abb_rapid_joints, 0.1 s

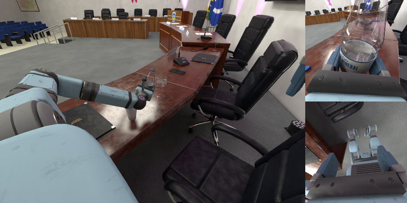R joints 110 11 -78 100 -67 102 -86, 430 49 1346, 0 0 -100, 0 -100 0, 94. L joints 9 81 -38 101 -30 -62 -76, 555 716 1034, 76 65 0, 62 -73 -27, 61. Torso joints 369. Camera 120 72 1457, 49 67 -57, 81 -59 0
T_ROB_R: MoveAbsJ [110.0,10.5,-77.5,100.2,-67.3,101.6,-85.8], vmax, fine, tool0;
T_ROB_R: g_MoveTo 94.0;
T_ROB_L: MoveAbsJ [9.2,81.5,-38.0,101.3,-30.3,-62.1,-76.0], vmax, fine, tool0;
T_ROB_L: g_MoveTo 61.5;
Set_torso [369.1];

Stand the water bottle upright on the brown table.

T_ROB_R: MoveAbsJ [110.0,10.6,-77.5,100.2,-67.3,101.5,-85.8], vmax, fine, tool0;
T_ROB_L: MoveAbsJ [12.8,73.7,-37.1,98.9,-30.1,-66.4,-76.1], vmax, fine, tool0;
T_ROB_L: g_MoveTo 51.4;
